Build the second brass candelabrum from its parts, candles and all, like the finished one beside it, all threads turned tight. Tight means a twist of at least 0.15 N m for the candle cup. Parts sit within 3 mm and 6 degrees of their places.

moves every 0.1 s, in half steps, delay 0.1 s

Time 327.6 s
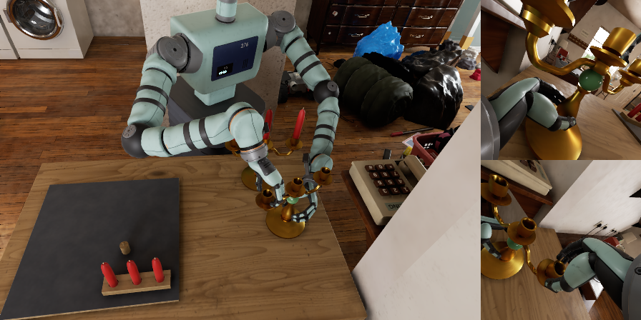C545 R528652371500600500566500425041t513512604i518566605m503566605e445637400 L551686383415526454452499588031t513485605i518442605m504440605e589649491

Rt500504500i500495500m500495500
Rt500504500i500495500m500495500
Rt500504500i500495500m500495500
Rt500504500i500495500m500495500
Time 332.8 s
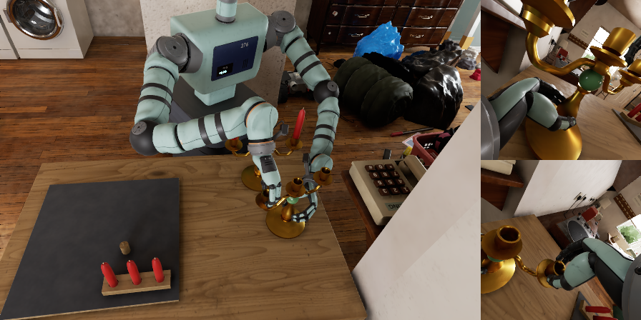C545 R528652371499600500533500406032t513518604i518562605m503563605e451633398 L551686383415526454452499588031t513485605i518442605m504440605e589649491

R499496502501464498500i500501500
R499496502501464498500
R499498502500466500500
R499498502500474500500
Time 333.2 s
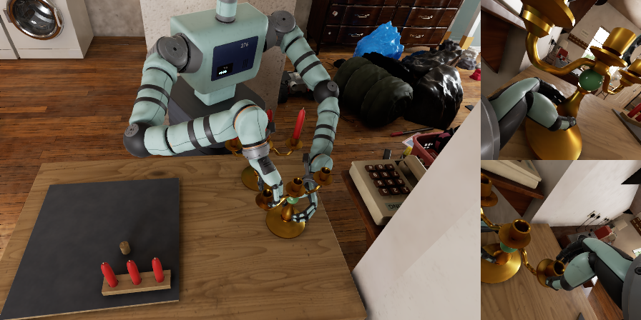C545 R528652371500600500557500418036t513515605i518564605m503564606e446635399 L551686383415526454452499588031t513485605i518442605m504440605e589649491

R499496502500482500500e499514504
R499496502500490500500
hold
R501498504
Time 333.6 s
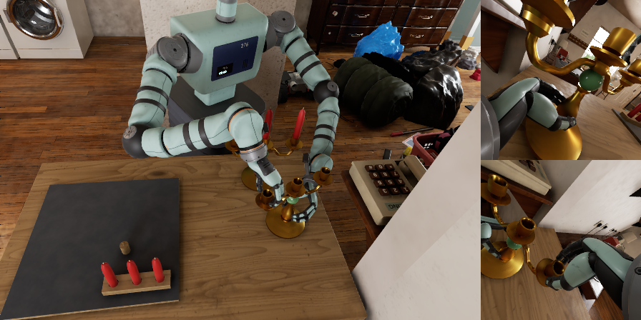C545 R528652371500600500566500425036t513515605i518564605m503564606e445637400 L551686383415526454452499588031t513485605i518442605m504440605e589649491

hold
Rt500504500i500497500m500496500
Rt500506500i500495500m500494500
Ri500495500
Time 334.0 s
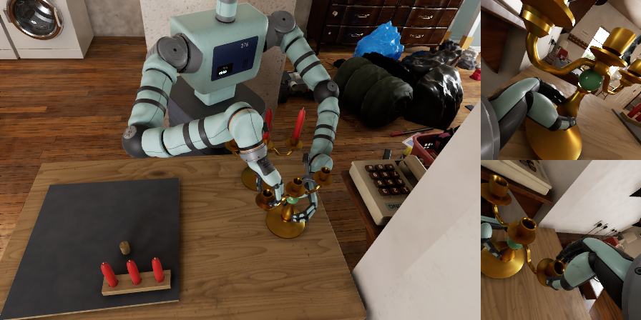C545 R528652371500600500566500425034t513517605i518563605m503563606e445638400 L551686383415526454452499588031t513485605i518442605m504440605e589649491

Rt500505500i500495500m500494500
Rt500505500i500495500m500494500
Rt500500499i500497500m500494500
Rt500506499i500496499m500497499
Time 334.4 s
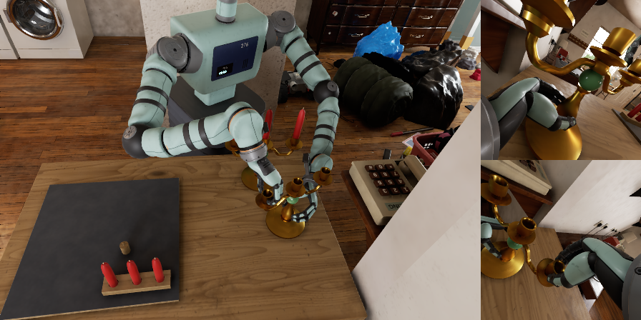C545 R528652371500600500566500425024t513521605i518558606m503556606e445638400 L551686383415526454452499588031t513485605i518442605m504440605e589649491

Rt501518494i500489496m501495497
Rt503530489i499482494m501491496
Rt503533486i499480493m501490495
Ri499480493m500489496
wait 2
Rm501489495
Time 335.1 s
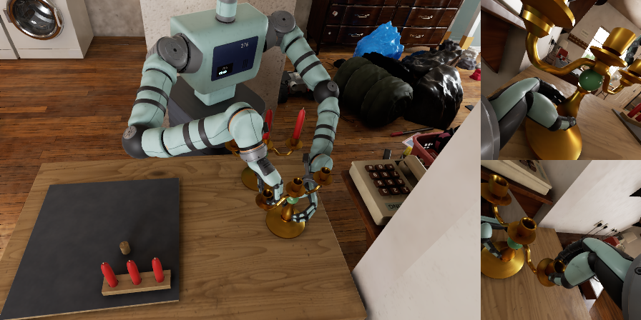C545 R528652371500600500566500425020t512523604i519557605m503555605e445638400 L551686383415526454452499588031t513485605i518442605m504440605e589649491

R499496502500502500500t504527489i498482494m501490496
R499496502500514500500t504522492i498486495m501492496
R501496503500528500500
R501496503500534500500t504524492i499484495m501491497
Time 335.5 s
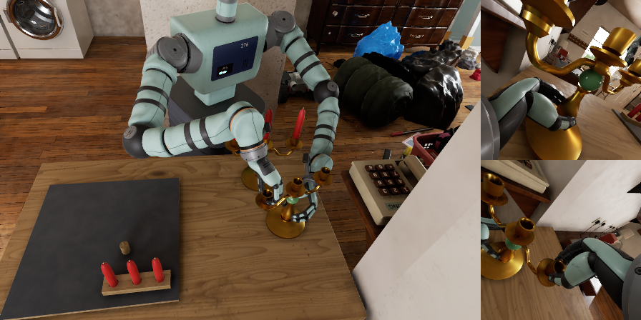C545 R528652371500600500561500421021t512523604i518557605m503556605e445637400 L551686383415526454452499588031t513485605i518442605m504440605e589649491

R502496501499534502500t505527489i499483494m501490496
R500496500499534502500t507530487i499481493m500489495
R499496502498536499500t509532486m500488495
R497496501498536499500t511532486
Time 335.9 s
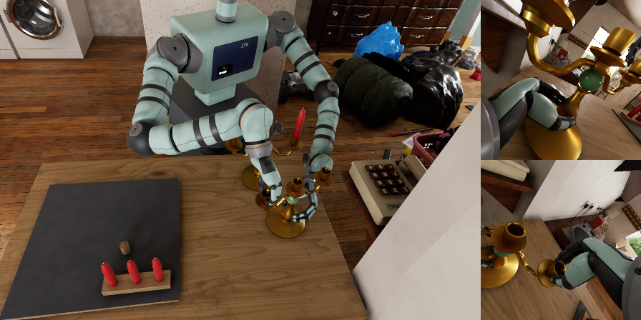C545 R528653371500600500539500408020t507523604i518555605m504556605e448635399 L551686383415526454452499588031t513485605i518442605m504440605e589649491

R498496499500532500500t513532486
R500496500500520500500
R499496502500508500500
Rt515532486i499482493
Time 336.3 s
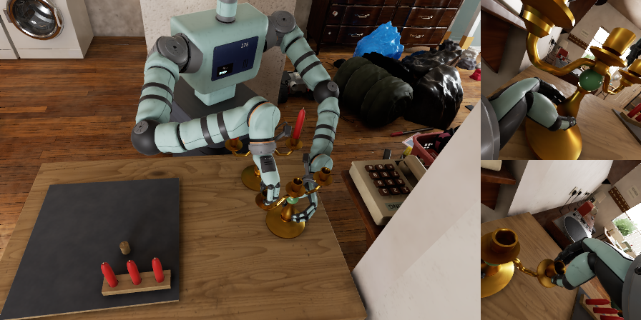C545 R528652371500600500521500402020t506523604i518555605m503555605e452632398 L551686383415526454452499588031t513485605i518442605m504440605e589649491

hold
Rt513525491i499486495m500491497
Rt504509498i499495499m500497499
Rt499499500i499501500m500501500
Rt499499500i499502500m500502500
Rt500498500i499502500m500502500
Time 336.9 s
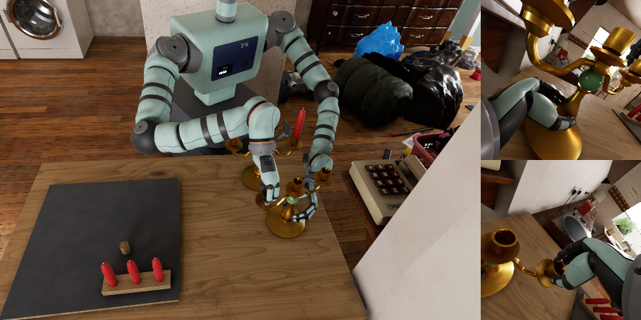C545 R528652371500600500521500402021t506522604i520556605m503556605e452632398 L551686383415526454452499588031t513485605i518442605m504440605e589649491

Rt501498500i499502500m500503500
Rt502494500i499506500m500505500
Rt505490500i499512500m500509500
Rt505493500i499509500m500507500
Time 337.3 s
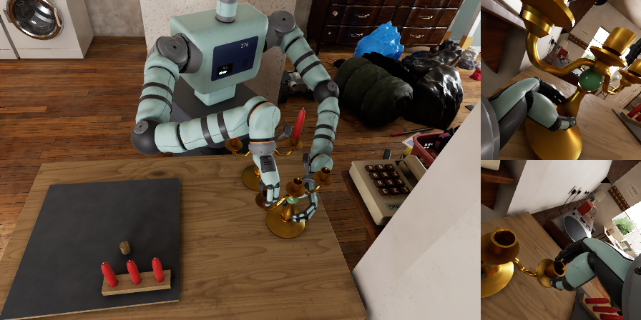C545 R528652371500600500520500402030t506517604i518561605m503560605e452632398 L551686383415526454452499588031t513485605i518442605m504440605e589649491

Rt505496500i500504500
Ri500499500
Rt502500500
hold
hold
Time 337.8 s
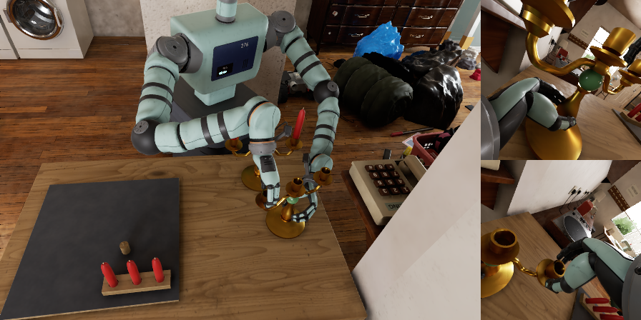C545 R528652371500600500520500402042t512512604i518566605m503566605e452632398 L551686383415526454452499588031t513485605i518442605m504440605e589649491

L499496502
hold
hold
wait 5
R499470502 Lt499486498i500508498m500505499
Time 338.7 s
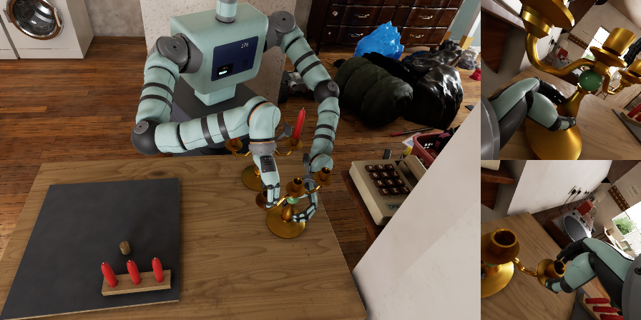C545 R528652371500600500520500402042t512512604i518566605m503566605e452632398 L551685383415526454452499588031t513485605i518442605m504441605e589649491

R494448500500502500500 Lt500496500i500502500m500502500
R462460493499508491500 Lt500501500i500499500m500499500
R427484486496514482500 Lt500501500i500499500m500499500
R404504478493516477500 Lt499502500i500498500m500498500
